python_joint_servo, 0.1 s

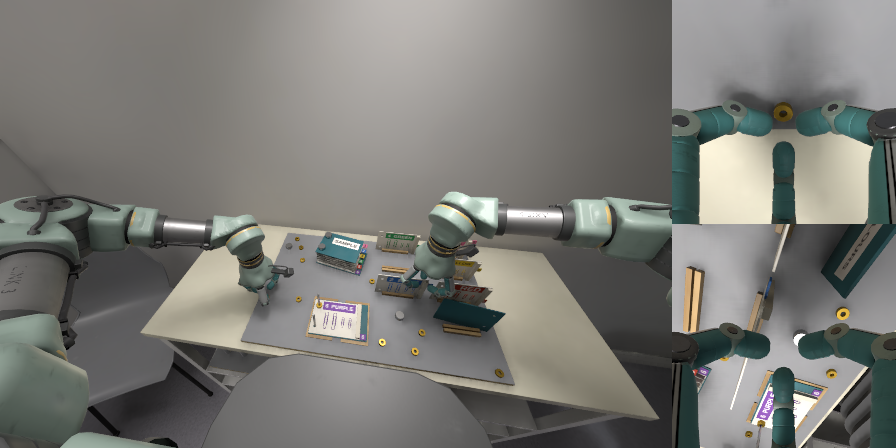R joints 96 37 -107 111 -119 89 58, 468 -162 123, 4 0 -100, -98 17 -4, 25, tips 0 -20 133, 18 10 132, -18 10 133. L joints 89 51 -114 113 -124 79 -109, 431 270 40, 0 0 -100, -87 -50 0, 21, tips 0 19 132, 16 -9 133, -16 -9 132. Torso joints 366. Base. Camera 110 13 628, 74 11 -67, 15 -99 0
right.servo_j([1.670, 0.641, -1.872, 1.938, -2.083, 1.554, 1.015])
right.gripper.move(0.025)
right.move_thumb(0.000, -0.020, 0.133)
right.move_index(0.018, 0.010, 0.132)
right.move_middle(-0.018, 0.010, 0.133)
left.servo_j([1.546, 0.898, -1.992, 1.969, -2.160, 1.386, -1.900])
left.gripper.move(0.021)
left.move_thumb(0.000, 0.019, 0.132)
left.move_index(0.016, -0.009, 0.133)
left.move_middle(-0.016, -0.009, 0.132)
torso.move(0.366)
base.move(0.000, 0.000, 0.000)

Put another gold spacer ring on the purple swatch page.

right.servo_j([1.715, 0.803, -1.922, 1.915, -2.056, 1.528, 0.746])
left.move_thumb(0.000, 0.019, 0.133)
left.move_middle(-0.016, -0.010, 0.132)
